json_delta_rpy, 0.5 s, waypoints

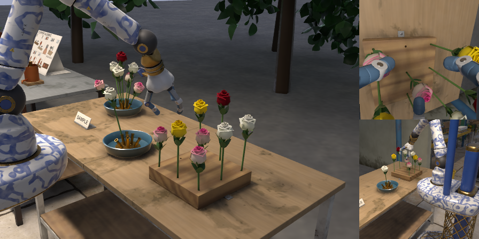R 530 -159 208, 44 6 -90, 80 -49 36, 74, tips 0 -44 146, 39 22 146, -39 22 146. Base. Camera -237 -1074 611, 62 70 -35, 75 -66 2

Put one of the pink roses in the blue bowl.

{"arm": {"position": {"x": 25.2, "y": -103.3, "z": -24.3}, "rotation": {"roll": 0.9, "pitch": 2.7, "yaw": -18.4}, "thumb": {"thumb_x": 0.0, "thumb_y": -0.2, "thumb_z": 0.0}, "index": {"index_x": 0.3, "index_y": 0.1, "index_z": 0.0}, "middle": {"middle_x": 0.3, "middle_y": -0.6, "middle_z": 0.2}}, "base": {"forward": 0.1, "left": 0.1, "turn_left": 0.0}}
